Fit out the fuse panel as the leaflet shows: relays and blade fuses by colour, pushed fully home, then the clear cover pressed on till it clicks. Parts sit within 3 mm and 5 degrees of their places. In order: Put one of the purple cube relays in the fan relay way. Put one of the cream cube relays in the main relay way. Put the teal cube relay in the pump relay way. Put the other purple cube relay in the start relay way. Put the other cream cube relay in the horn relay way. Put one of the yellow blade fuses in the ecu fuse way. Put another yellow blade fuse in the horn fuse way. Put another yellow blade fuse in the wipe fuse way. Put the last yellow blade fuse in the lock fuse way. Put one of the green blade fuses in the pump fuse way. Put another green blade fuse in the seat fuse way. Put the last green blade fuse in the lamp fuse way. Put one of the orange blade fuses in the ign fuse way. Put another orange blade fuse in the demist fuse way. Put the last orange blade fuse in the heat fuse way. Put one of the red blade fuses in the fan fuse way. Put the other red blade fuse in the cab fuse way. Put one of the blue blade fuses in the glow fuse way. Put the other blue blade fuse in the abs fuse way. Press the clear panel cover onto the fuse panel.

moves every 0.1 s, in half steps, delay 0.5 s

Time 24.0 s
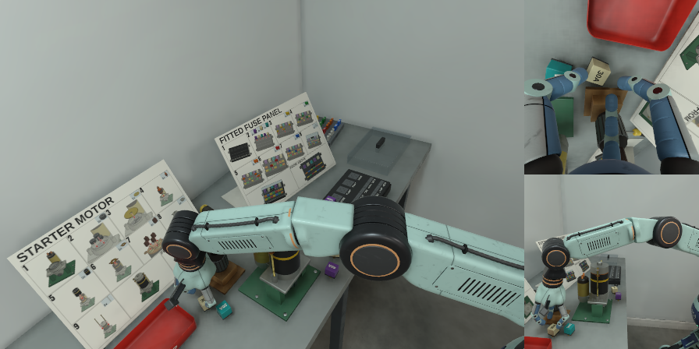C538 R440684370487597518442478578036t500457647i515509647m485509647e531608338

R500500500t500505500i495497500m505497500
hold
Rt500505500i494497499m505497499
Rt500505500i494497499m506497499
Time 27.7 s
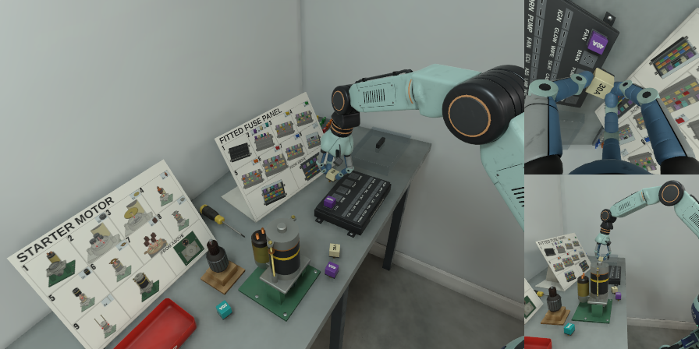C538 R534665454482597513422478559014t500466646i504503645m494503644e581574373

hold
hold
R497500500498500496500
R497500500494500489500
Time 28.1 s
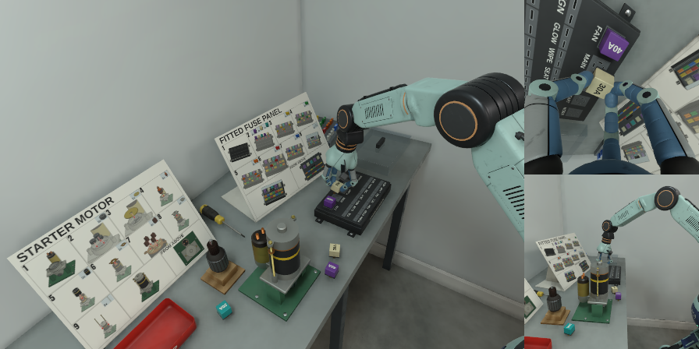C538 R536674455482597513422478558014t500466646i504503645m494503644e580576375

R496500502490498481500
R493500502487498475500
R493502502490500478500
R497502500493500486500
R499500499497500492500
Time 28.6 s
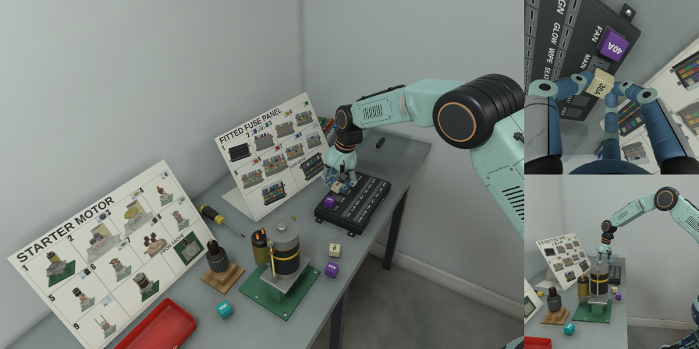C538 R536674455486598511421482559014t500466646i504503645m494503644e579578376

hold
R500500500500500500500
hold
R501502501
